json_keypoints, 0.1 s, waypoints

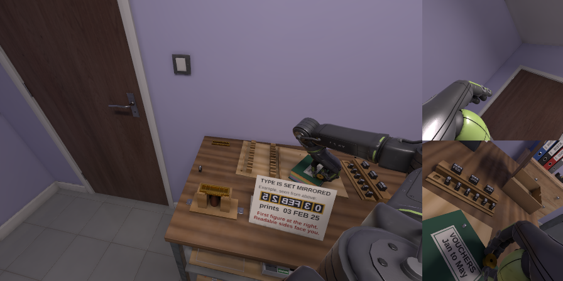R 242 -647 73, -1 -1 -100, -83 -55 1, 16, tips 14 31 124, 24 62 125, 6 63 126, -10 41 58, -22 40 52. L 341 377 493, 75 -65 12, -57 -73 -38, 96, tips 15 12 123, 21 -106 124, 4 -106 125, -13 -107 122, -28 -104 102. Base. Head -33 36. Camera 94 -49 571, 68 -44 -59, -54 -84 0
{"right": {"points": [243.1, -646.2, 192.9, 257.6, -637.3, 72.8, 227.3, -657.2, 73.1], "thumb": [14.0, 31.3, 124.0], "index": [23.6, 61.7, 125.0], "middle": [6.4, 63.4, 125.5], "ring": [-9.8, 40.7, 57.7], "little": [-21.6, 40.3, 52.3]}, "left": {"points": [251.5, 455.2, 478.3, 308.3, 334.9, 470.9, 374.3, 419.2, 515.3], "thumb": [15.0, 12.0, 123.1], "index": [21.1, -105.6, 124.2], "middle": [4.0, -106.2, 125.3], "ring": [-12.6, -106.9, 121.5], "little": [-28.1, -104.4, 102.2]}, "base": [0.0, 0.0, 0.000], "head": [-0.575, 0.628]}

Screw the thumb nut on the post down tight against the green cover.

{"right": {"points": [245.0, -646.0, 193.5, 253.8, -642.6, 73.4, 233.6, -650.3, 73.7], "thumb": [14.6, 33.7, 123.5], "index": [23.6, 60.1, 125.0], "middle": [6.4, 61.4, 125.0], "ring": [-9.9, 41.0, 57.2], "little": [-21.2, 40.3, 52.1]}, "left": {"points": [250.9, 455.4, 478.1, 307.7, 335.1, 470.9, 373.7, 419.5, 515.3]}, "base": [-0.1, 0.1, 0.001], "head": [-0.572, 0.627]}
